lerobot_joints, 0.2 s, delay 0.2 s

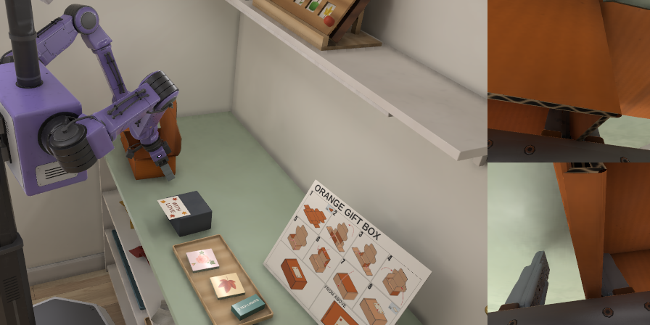R joints 109 -11 42 90 -77 -60 132, 486 20 827, 38 -15 -91, 27 96 -5, 51. L joints 123 13 3 108 -19 10 -13, 531 255 820, 43 -12 -89, 26 96 0, 7. Torso joints 770. Base. Camera -311 -1351 1874, 54 65 -53, 80 -59 9
{"right_j1.pos": 108.7, "right_j2.pos": -10.7, "right_j3.pos": 41.9, "right_j4.pos": 90.1, "right_j5.pos": -76.9, "right_j6.pos": -59.9, "right_j7.pos": 132.4, "right_grip.pos": 54, "left_j1.pos": 123.2, "left_j2.pos": 13.3, "left_j3.pos": 2.6, "left_j4.pos": 107.6, "left_j5.pos": -18.7, "left_j6.pos": 10.2, "left_j7.pos": -13.1, "left_grip.pos": 7, "t1.pos": 770.3, "forward.pos": 0.0, "left.pos": 0.0, "turn_left.pos": 0.0}

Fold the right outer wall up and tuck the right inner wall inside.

{"right_j1.pos": 106.2, "right_j2.pos": -11.4, "right_j3.pos": 40.3, "right_j4.pos": 88.0, "right_j5.pos": -77.2, "right_j6.pos": -59.5, "right_j7.pos": 131.3, "right_grip.pos": 52, "left_j1.pos": 120.8, "left_j2.pos": 13.8, "left_j3.pos": 2.9, "left_j4.pos": 106.2, "left_j5.pos": -19.6, "left_j6.pos": 11.6, "left_j7.pos": -13.8, "left_grip.pos": 0, "t1.pos": 768.1, "forward.pos": 0.0, "left.pos": 0.0, "turn_left.pos": 0.0}
